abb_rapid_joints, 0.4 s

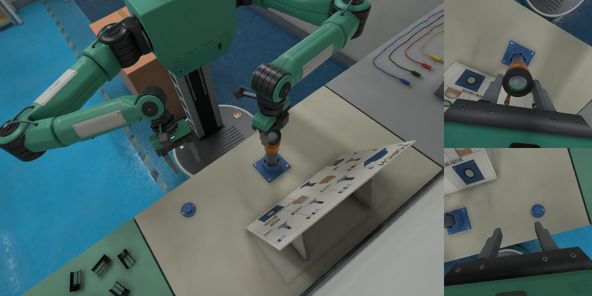R joints 89 64 -83 134 -110 86 72, 498 -265 183, 42 -1 -91, -4 -100 -1, 61. L joints 91 16 -82 92 -89 98 -85, 573 -12 196, 0 0 -100, -33 94 0, 54. Torso joints 582. Base. Camera 946 -290 868, -52 17 -84, 51 85 -15
T_ROB_R: MoveAbsJ [88.8,64.3,-82.7,134.2,-109.9,86.4,72.2], vmax, fine, tool0;
T_ROB_R: g_MoveTo 61.3;
T_ROB_L: MoveAbsJ [91.1,15.7,-82.1,91.6,-89.0,98.2,-84.8], vmax, fine, tool0;
T_ROB_L: g_MoveTo 54.3;
Set_torso [582.3];
Set_base [0.0,0.0,0.0];

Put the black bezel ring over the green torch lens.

T_ROB_R: MoveAbsJ [88.8,64.3,-82.7,134.1,-109.9,86.4,72.1], vmax, fine, tool0;
T_ROB_L: MoveAbsJ [90.8,15.7,-81.9,91.5,-89.2,98.3,-135.7], vmax, fine, tool0;
T_ROB_L: g_MoveTo 46.1;
